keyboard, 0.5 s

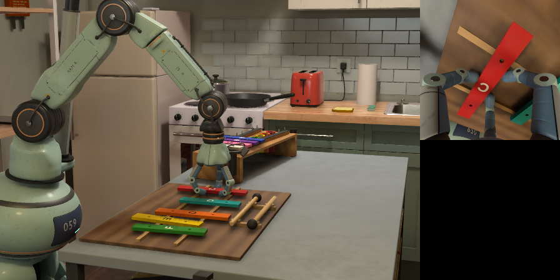R 9 468 1673, 1 100 5, -30 5 -95, 45, tips 0 -30 135, 26 15 135, -26 15 134. Base. Camera 483, 0 19 98, 100 1 0

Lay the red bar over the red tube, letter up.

> x23 thumb 0 3 -4 index -4 -3 -4 middle 4 -3 -4
